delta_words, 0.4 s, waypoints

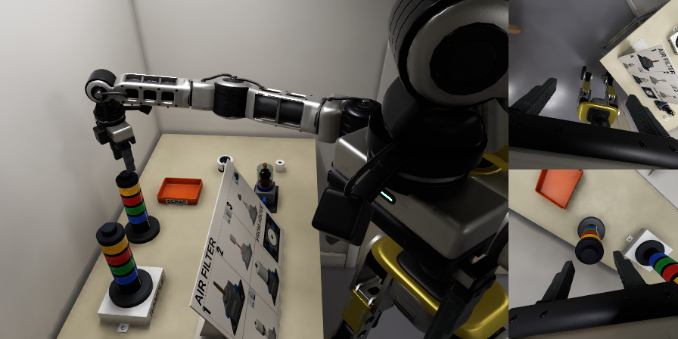R -348 588 781, 0 100 0, 65 0 -76, 62. L 104 283 204, 0 100 0, -51 0 86, 110. Base. Camera 1655, -2 62 78, 100 3 0

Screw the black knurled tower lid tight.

R right 35 up 32 near 13 ccw 9 L right 0 B500500500
